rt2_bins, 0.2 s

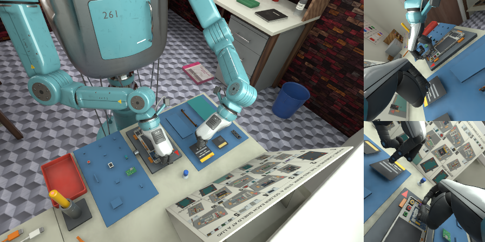R 483 -70 24, 0 1 -100, 100 -7 0, 0, tips 18 36 107, 19 53 108, 6 44 66. L 523 65 51, 0 -1 -100, -9 100 -1, 0, tips 21 -44 80, 17 -47 124, 6 -44 74. Base. Camera 761 -257 641, -47 42 -77, 58 81 9

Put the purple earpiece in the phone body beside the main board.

0 128 128 126 128 128 128 255 128 128 128 128 128 128 128 128 128 128 128 128 128 128 128 255 128 128 128 128 128 128 128 128 128 128 128 128
